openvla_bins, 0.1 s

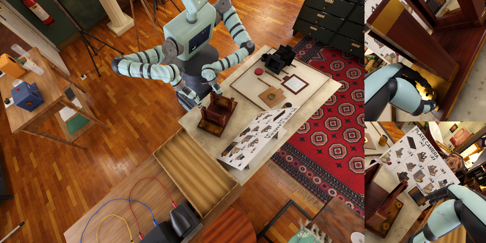R 57 -109 870, 20 40 89, 75 52 -40, 81, tips 13 -10 103, 18 89 104, 3 90 105. L 247 -173 1137, 20 40 90, -62 -66 43, 8, tips 9 -26 104, 17 -57 106, 6 -37 59. Base. Camera 1037, -20 -40 -89

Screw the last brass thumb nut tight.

128 128 128 128 128 128 255 128 128 128 128 128 128 128 128 128 128 128 128 128 128 128 0 128 128 128 129 128 129 128 128 128 128 128 128
